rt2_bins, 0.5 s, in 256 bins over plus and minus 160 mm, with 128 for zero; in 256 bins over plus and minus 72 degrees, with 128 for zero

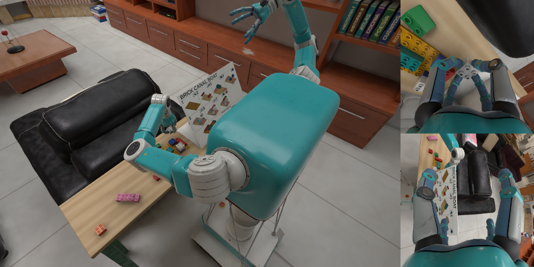R 356 -307 504, 48 69 -54, 82 -58 -1, 126, tips 0 -73 123, 72 0 123, 0 72 123, -72 0 123. L 504 27 62, 5 -16 -99, 100 -3 6, 25, tips 0 19 122, 20 0 123, 0 -19 123, -19 0 123. Base. Camera -119 489 858, 45 -50 -74, -76 -65 -2

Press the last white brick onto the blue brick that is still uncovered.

0 128 128 128 128 128 128 0 128 128 128 128 128 128 128 128 128 128 128 128 95 153 130 128 135 125 234 128 128 128 128 128 128 128 128 128 128 128 128 128 128 128
